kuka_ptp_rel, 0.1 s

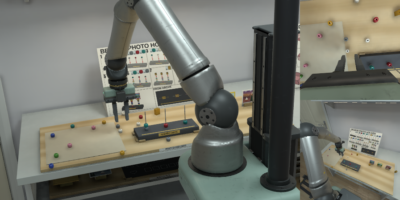R joints 46 32 -22 110 18 41 9, 248 -433 76, 0 1 -100, -100 -4 0, 28. Torso joints 492. Base. Camera 416 990 682, -18 -92 -36, -97 22 -6

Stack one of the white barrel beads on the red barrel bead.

PTP_REL {A1 0.27, A2 0.88, A3 0.33, A4 -0.25, A5 0.41, A6 -0.60, A7 -0.26}
